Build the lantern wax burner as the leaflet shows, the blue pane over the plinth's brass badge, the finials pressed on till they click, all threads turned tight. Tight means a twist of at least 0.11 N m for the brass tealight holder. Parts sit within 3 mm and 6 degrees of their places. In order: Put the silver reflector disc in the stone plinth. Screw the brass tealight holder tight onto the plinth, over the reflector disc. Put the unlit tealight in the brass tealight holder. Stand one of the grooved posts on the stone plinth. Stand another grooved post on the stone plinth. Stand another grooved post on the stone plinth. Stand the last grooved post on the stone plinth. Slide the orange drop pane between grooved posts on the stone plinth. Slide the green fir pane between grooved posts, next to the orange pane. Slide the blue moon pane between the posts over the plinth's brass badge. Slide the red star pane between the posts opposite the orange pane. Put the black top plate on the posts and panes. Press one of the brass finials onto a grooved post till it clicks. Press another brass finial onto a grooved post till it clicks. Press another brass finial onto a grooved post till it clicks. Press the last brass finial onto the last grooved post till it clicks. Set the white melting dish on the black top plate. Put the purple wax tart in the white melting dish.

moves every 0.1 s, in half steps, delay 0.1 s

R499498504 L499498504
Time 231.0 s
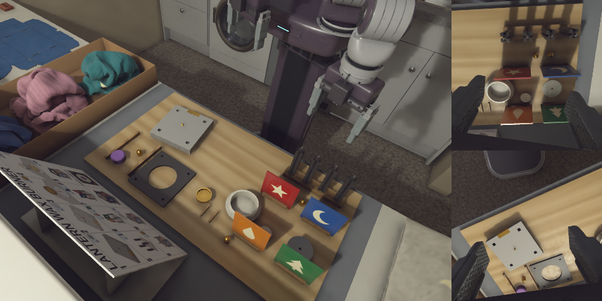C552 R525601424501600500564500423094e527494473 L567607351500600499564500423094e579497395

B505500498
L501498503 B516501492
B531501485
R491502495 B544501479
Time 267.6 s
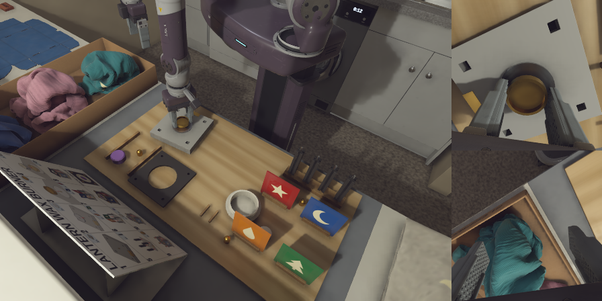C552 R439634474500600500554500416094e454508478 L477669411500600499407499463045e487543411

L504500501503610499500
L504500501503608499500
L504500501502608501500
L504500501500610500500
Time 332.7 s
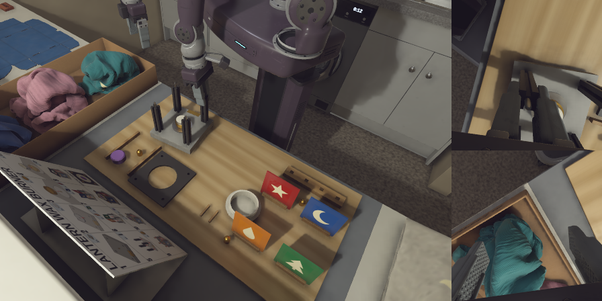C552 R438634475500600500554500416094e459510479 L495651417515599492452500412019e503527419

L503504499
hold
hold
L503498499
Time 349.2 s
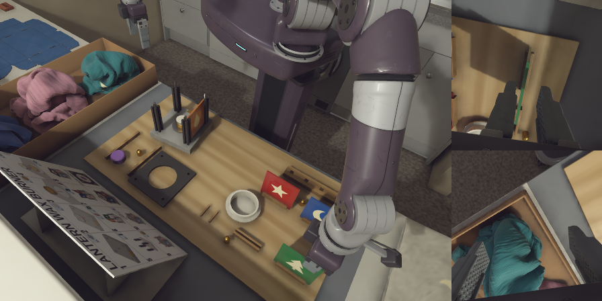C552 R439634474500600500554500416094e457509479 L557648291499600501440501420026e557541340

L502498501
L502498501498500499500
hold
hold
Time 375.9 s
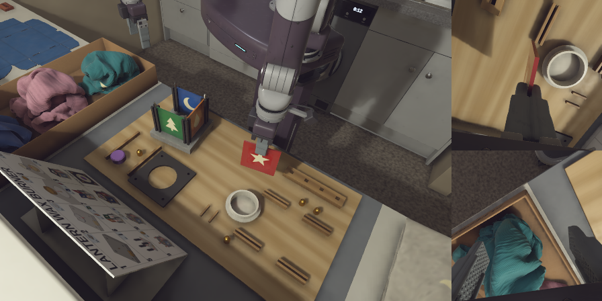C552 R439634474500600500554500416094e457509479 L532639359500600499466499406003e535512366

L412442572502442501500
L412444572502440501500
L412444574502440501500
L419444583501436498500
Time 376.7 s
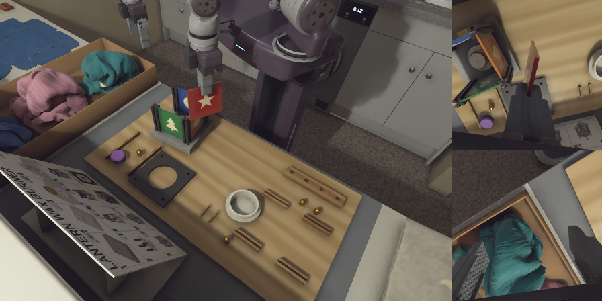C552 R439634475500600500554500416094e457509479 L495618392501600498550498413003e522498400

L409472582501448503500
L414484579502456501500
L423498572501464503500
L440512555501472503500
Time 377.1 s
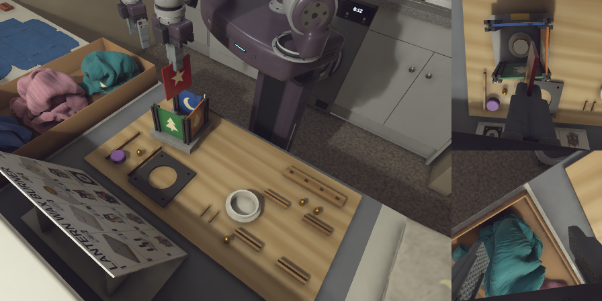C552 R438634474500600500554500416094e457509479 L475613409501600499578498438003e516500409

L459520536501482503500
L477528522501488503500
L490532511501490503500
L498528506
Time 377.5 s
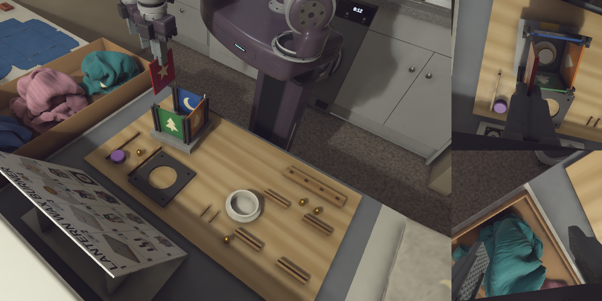C552 R438634474500600500554500416094e457509479 L465617418501600499587499450003e508505414

L501520503
L502510501
hold
hold
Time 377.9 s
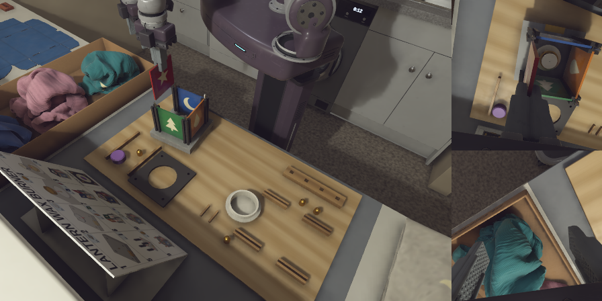C552 R438634474500600500554500416094e457509479 L465622419500600500588500452003e505508415

L503498499
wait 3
L505498498
hold
hold
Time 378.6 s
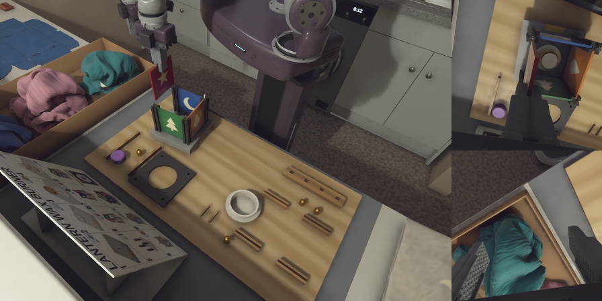C552 R438634474500600500554500416094e457509479 L465622418500600500588500452003e505508414

hold
L502500501
L503506499
L503508499
L501508498
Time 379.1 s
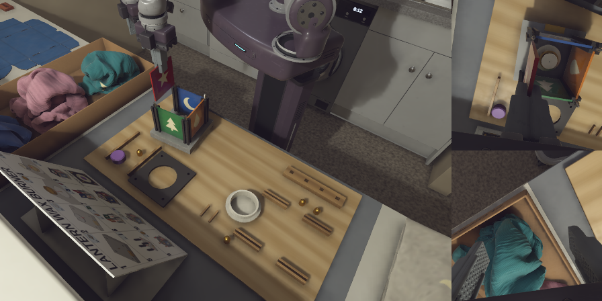C552 R438634474500600500554500416094e457509479 L465623418500600500588500452003e504509414

L501506498
L503506499
L504508499
L504508499
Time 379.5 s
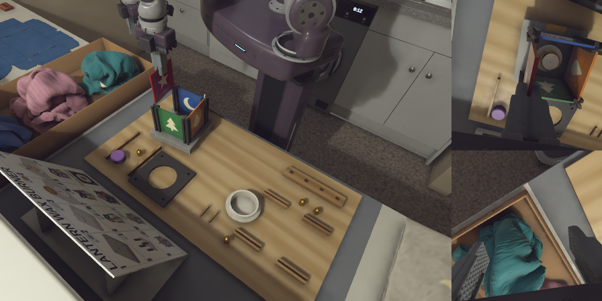C552 R438634474500600500554500416094e457509479 L464625418500600500588500452003e503510414

L503506499
L502504501
L502502501
hold
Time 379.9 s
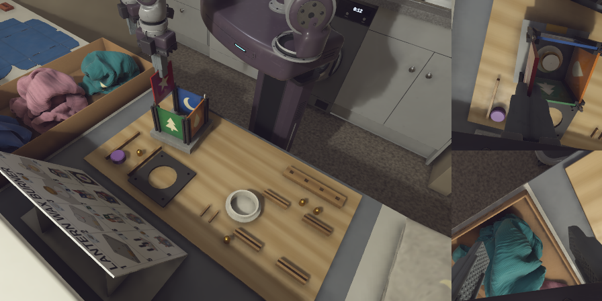C552 R438634474500600500554500416094e457509479 L464627418500600500588500452003e502511415

hold
L504514499
L504532499
L503550499
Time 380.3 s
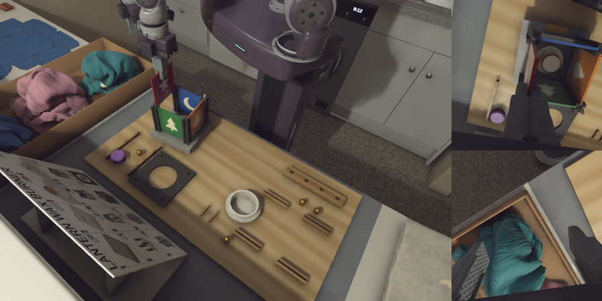C552 R438634474500600500554500416094e457509479 L465629418500600500588500452003e501512415

L503560499
L503566499
L504566499
L504556499
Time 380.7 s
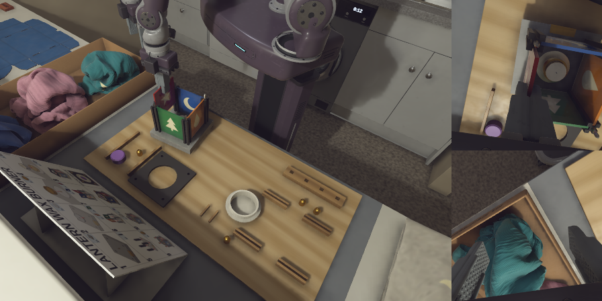C552 R438634474500600500554500416094e457509479 L464643418501600500588499452003e493521415

L504544499
L503526499
L503512499
hold
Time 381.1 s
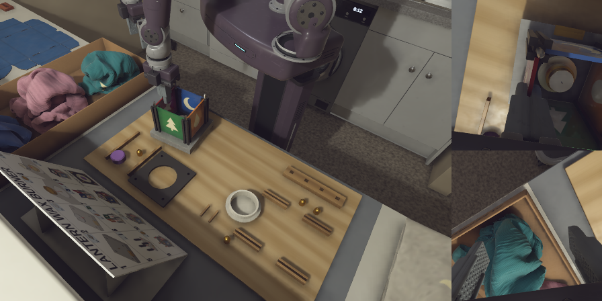C552 R438634474500600500554500416094e457509479 L465652418500600500588500452003e488529416

hold
L502500501500498500517
hold
hold
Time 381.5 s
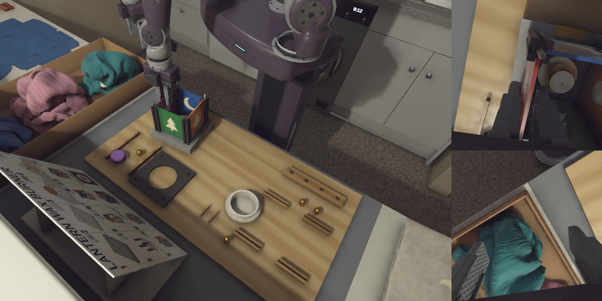C552 R438634474500600500554500416094e457509479 L465652418500600499588500453020e488529416

hold
hold
hold
L503496499
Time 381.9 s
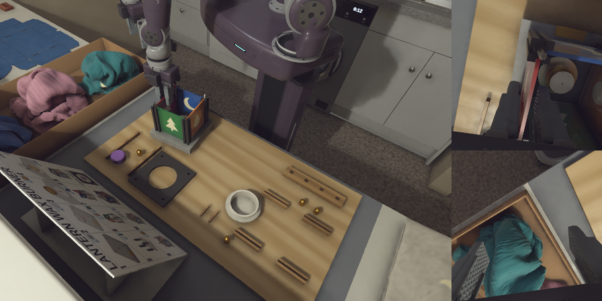C552 R438634474500600500554500416094e457509479 L465652418500600500588500453020e488529416

L503484499500502500500
R503496499 L503468499
R499492491500502500500 L503454499
R494488476500508500500 L505448498
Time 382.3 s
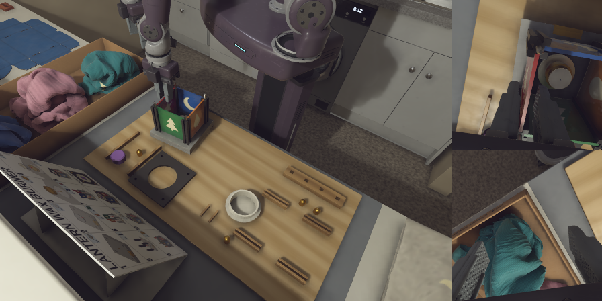C552 R438634474501600500554500416094e457509479 L465648418500600500588500452020e490527416

R486486446500518500500 L517458489503500499500
R482486415500528500500 L534474476
R485488388500540500500 L560488458506498496500
R492492374497552501500 L582498444508498495500
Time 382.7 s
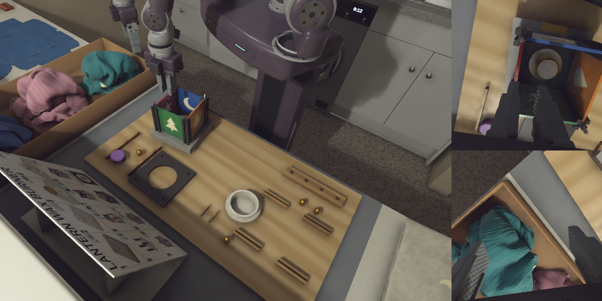C552 R435631461501600501540500408094e459509472 L469640415501600501588500452020e495519413

R502498371497558501500 L596508435511500493500
R511500370497562501500 L604514431513500492500
R521504371497564501500 L605518432513498492500
R530508375496562501500 L605520434513498492500
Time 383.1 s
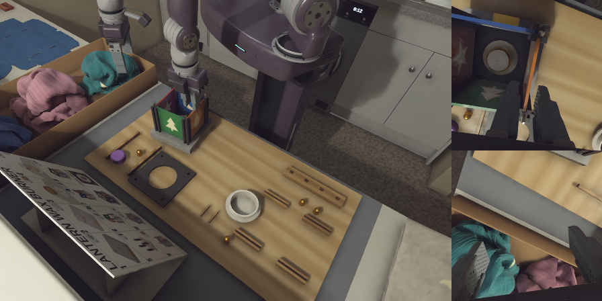C552 R435632433500600501497501400094e462512457 L489642400505599511588500453020e499517400

R542512377496560499500 L607524432516498491500
R550516380498558499460 L605526434516498491500
R558522385497552501460 L603526433514500490500
R565528392496542501460 L602528435512500491514
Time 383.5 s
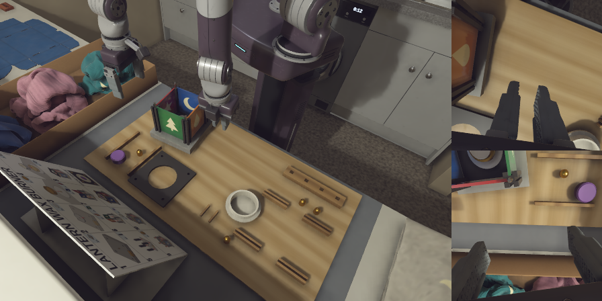C552 R445635407500600501455501411076e467519441 L511647385510597523589502455020e509522379

R573536399496528501487 L602528435510500491500
R578542409496512499500 L600528436507500492500
R579552418496504499500 L598532433504500495500
R576560430 L597534433501500496500
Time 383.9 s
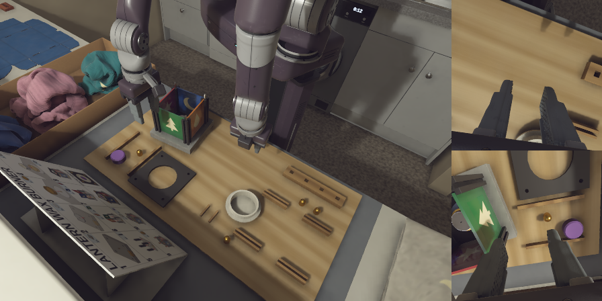C552 R460643386500600501440501420048e476529427 L533653370514594531589502455034e523529355

R568568446 L597532433
R557572461 L595532430
R539574476 L593534430
R526574486 L592536429
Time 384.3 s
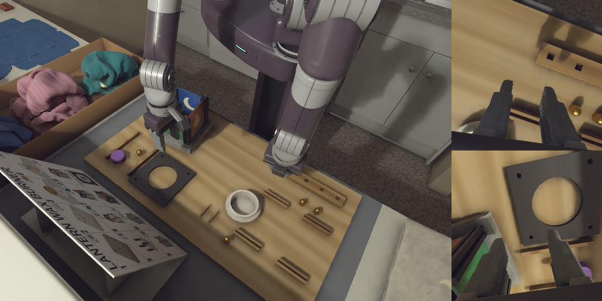C552 R474658375500600501440500420048e484543417 L554661355514594532590502456034e544536342

R515556493 L579534439
R505538498 L564530453
R499518502 L538520471
L517510487
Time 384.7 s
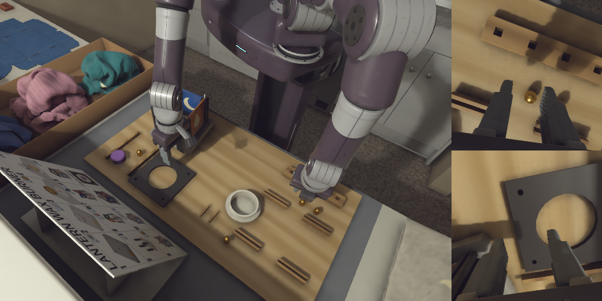C552 R476669374500600500440500420048e485554414 L568667344514594532589501455034e559545337

L506504496
R501498503500500500500
hold
hold
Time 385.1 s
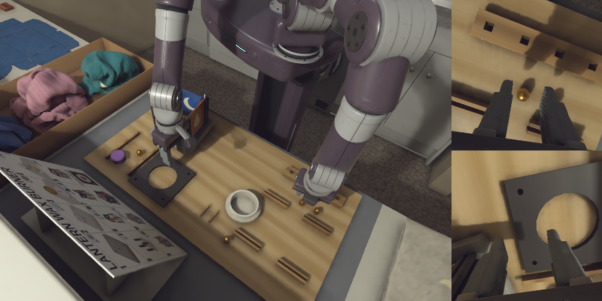C552 R476670374500600500440500420048e485555413 L570669343515594531589500455034e561547336

hold
hold
L501498504
L500498506
hold
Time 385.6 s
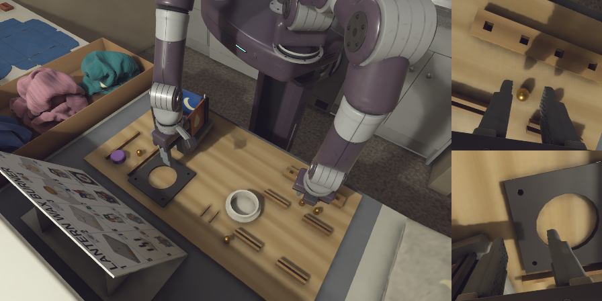C552 R476670374500600500440500420048e485555413 L570669343516594531589500455034e561546336

hold
hold
R499508504
R499518504
R501528504
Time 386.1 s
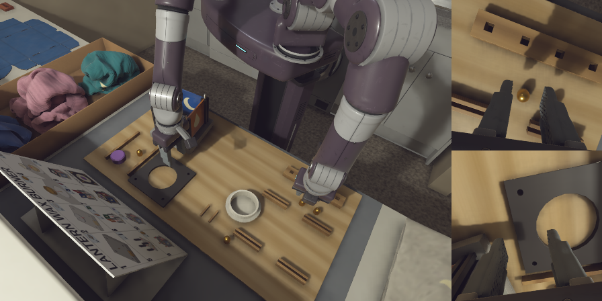C552 R476670374500600500440500420048e485555413 L570669343516594531589500455034e561546336

R501532504
R499530502
R499524502
R499516502
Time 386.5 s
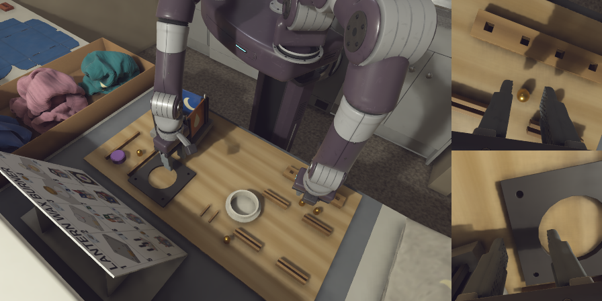C552 R476677374500600500440501420048e485561413 L570669343516594531589500455034e560546336

R501510503
hold
R501500503500500500469
hold
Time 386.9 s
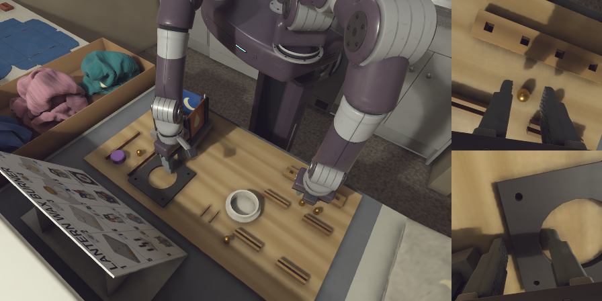C552 R476680374500600500440500420048e485564412 L570669343516594531589500455034e561546336

hold
hold
hold
R499490502
R501480503
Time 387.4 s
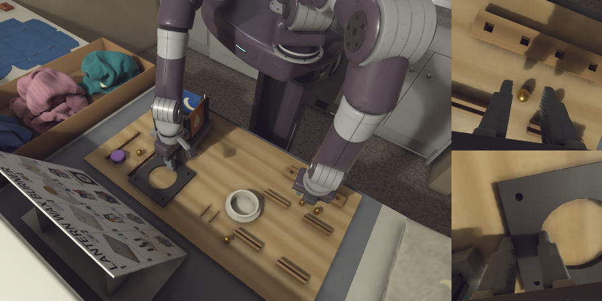C552 R476680374500600500440501420028e485564412 L570669343516594531589500455034e561546336

R499458502
R501434504497498501500
R502406507497496501500
R503390514500494500500
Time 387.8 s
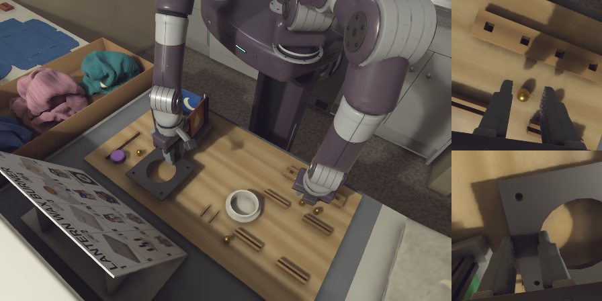C552 R476670375500600500440500420028e485556413 L570669343516594531589500455034e561546336

R506386525502494501500
R506394536502494501500
R508410543500494500500
R510432550500494500500
